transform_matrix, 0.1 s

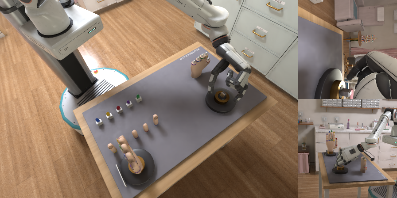R 864 198 786, 15 -70 -70, 98 20 1, 54, tips 22 15 176, 22 118 178, 9 63 101, -14 58 89, -31 56 80. Base. Camera 885 -257 1373, -38 37 -85, 79 61 -8
matrix: -0.139 0.979 0.147 0.864 0.690 0.202 -0.695 0.198 -0.711 0.005 -0.704 0.786; gripper: 0.054; thumb: 0.022 0.015 0.176; index: 0.022 0.118 0.178; middle: 0.009 0.063 0.101; ring: -0.014 0.058 0.089; little: -0.031 0.056 0.080
base: 0.000 0.000 0.000

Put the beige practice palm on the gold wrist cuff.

matrix: -0.127 0.982 0.140 0.864 0.695 0.189 -0.694 0.198 -0.708 0.010 -0.706 0.824; gripper: 0.047; thumb: 0.022 0.019 0.176; index: 0.022 0.113 0.178; middle: 0.009 0.062 0.105; ring: -0.014 0.058 0.092; little: -0.031 0.056 0.082
